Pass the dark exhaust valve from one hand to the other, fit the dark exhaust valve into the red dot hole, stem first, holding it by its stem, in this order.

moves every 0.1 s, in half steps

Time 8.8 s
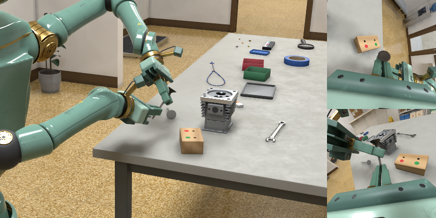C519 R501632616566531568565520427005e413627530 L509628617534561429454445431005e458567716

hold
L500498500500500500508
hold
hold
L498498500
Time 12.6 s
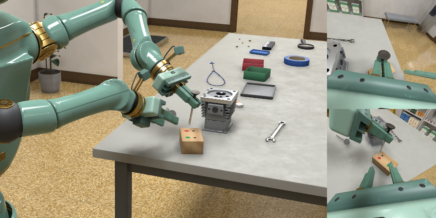C519 R509634600568551553573466440041e417608524 L530628612569550448440500420004e470571703

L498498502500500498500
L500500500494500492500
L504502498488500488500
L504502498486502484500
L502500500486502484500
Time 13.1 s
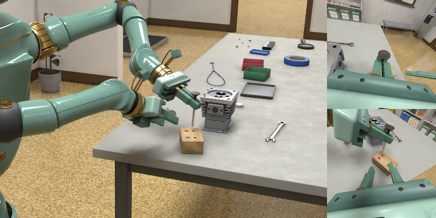C519 R509634600568551553573466440041e417608524 L531629612573539444439500420005e471578706

L500498500490500490500
hold
hold
hold
L498506502502500500500
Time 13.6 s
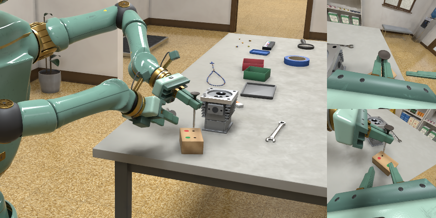C519 R509634600568551553573466440041e417608524 L531629612574535443440500420005e471581707

L498514502
L500512500
L500508500
L498508500
L498508500500500502500
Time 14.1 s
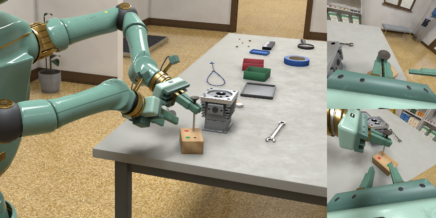C519 R509634600568551553573466440041e417608524 L531632612574536444440500420005e471582707

hold
hold
hold
L498508500
L498520500
L500526500
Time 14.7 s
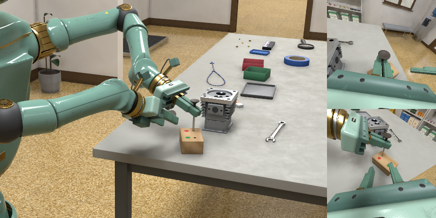C519 R509634600568551553573466440041e417608524 L531634612574536444440500420005e472583706

L500528500
L498522500
L498514502
hold
hold
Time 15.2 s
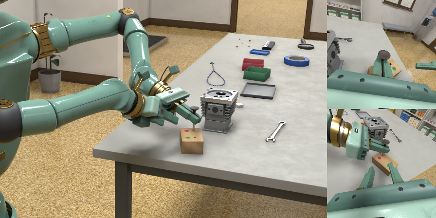C519 R509634600568551553573466440041e417608524 L531640612574536443439500420005e473586705

hold
L500504500502500500529
hold
hold
hold
L488492508500500500516
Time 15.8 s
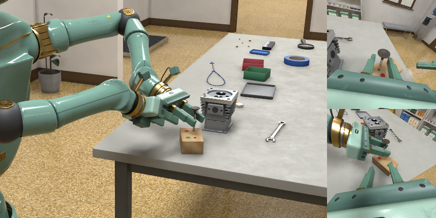C519 R509634600568551553573466440041e417608524 L531640612574537444439500420034e473586705

L472484521
L453470537500500500505
L437456549
L435452549500500500505
L449458537
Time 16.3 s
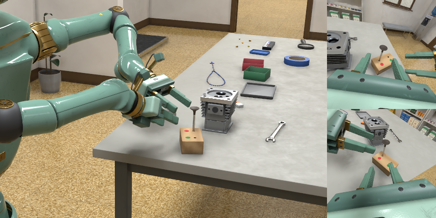C519 R509634600568551553573466440041e417608524 L518632622574537444440500420060e462588720

L470474521
L486490508
hold
hold
hold
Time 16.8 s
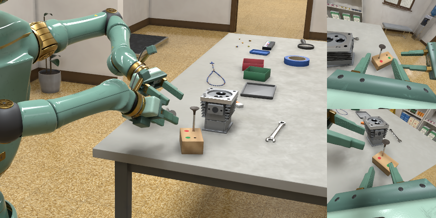C519 R509634600568551553573466440041e417608524 L514628624574537444440500420060e458590724

hold
hold
hold
hold
hold
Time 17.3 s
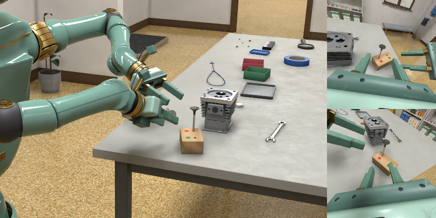C519 R509634600568551553573466440041e417608524 L514628624574537444440500420060e458590724

done
